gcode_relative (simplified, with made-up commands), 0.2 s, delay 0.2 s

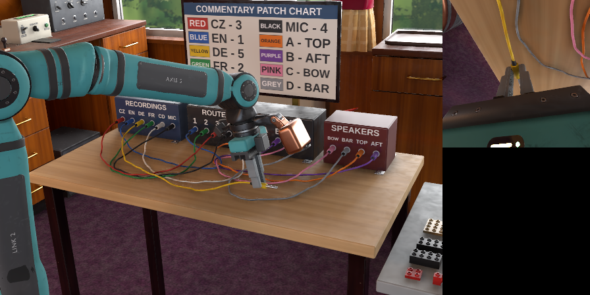R 630 -129 67, 6 -22 -97, 96 28 -1, 13. Camera -293 -977 648, 64 68 -36, 71 -70 -5

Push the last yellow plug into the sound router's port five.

G91 G1 X12.5 Y31.1 Z5.4 A0.1 B0.2 C8.1 S0.0
